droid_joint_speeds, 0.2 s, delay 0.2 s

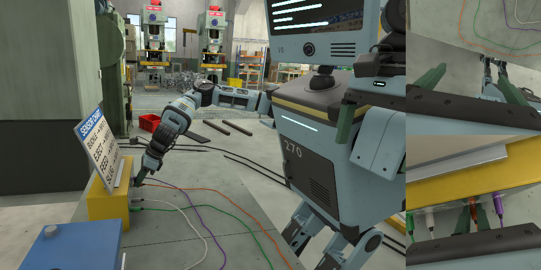R joints 121 31 -119 87 -110 54 -108, 644 -199 921, 48 -3 -87, -7 -100 0, 14. L joints 27 118 35 124 -43 103 -133, 271 335 1241, 0 0 -100, 0 -100 0, 110. Torso joints 448. Base. Camera 649 602 1374, -28 -91 -32, -96 28 5

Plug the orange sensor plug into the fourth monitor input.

[-0.02, -0.02, 0.01, -0.08, 0.03, -0.02, -0.06, 1.00, -0.01, 0.01, 0.00, -0.01, 0.00, -0.01, -0.01, 0.00, 0.000, 0.000, 0.000, 0.00]
